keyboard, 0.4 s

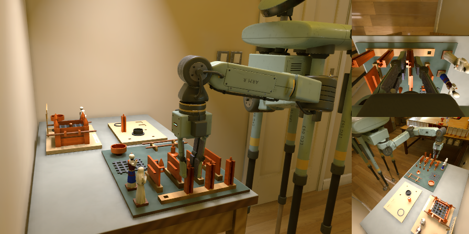R 44 297 632, 0 100 0, -91 0 -41, 20. Base. Camera 383, 1 25 97, 100 -3 0

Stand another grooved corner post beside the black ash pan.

> x12
